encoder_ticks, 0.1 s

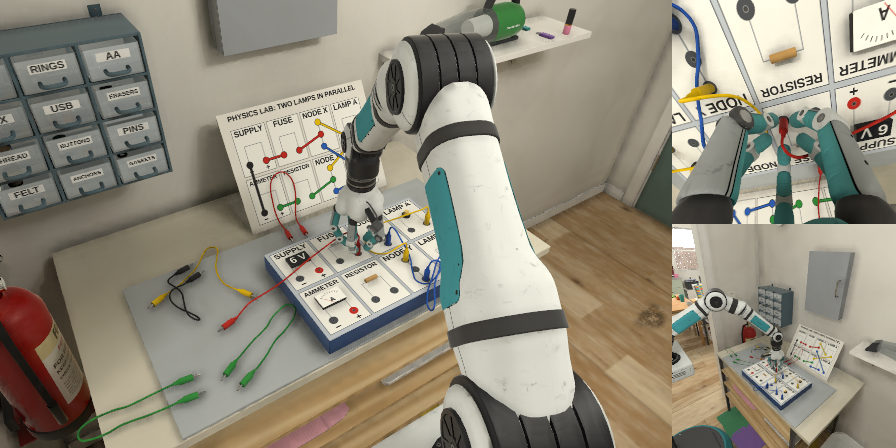R joints 21 50 83 0 46 -42, 639 -221 92, 0 0 -100, 93 36 0, 33, tips 0 -24 147, 23 -8 147, 14 19 146, -14 20 147, -23 -7 146. Torso joints 729. Base. Camera -35 255 811, 66 -41 -63, -52 -85 1
2286,2614,2997,2048,2577,1567,33,0,-24,147,23,-8,147,14,19,146,-14,20,147,-23,-7,146,729,0,0,2048

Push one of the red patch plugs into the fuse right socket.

2286,2580,3002,2047,2608,1567,33,0,-24,147,24,-8,147,15,20,147,-15,20,147,-23,-7,146,729,0,0,2048
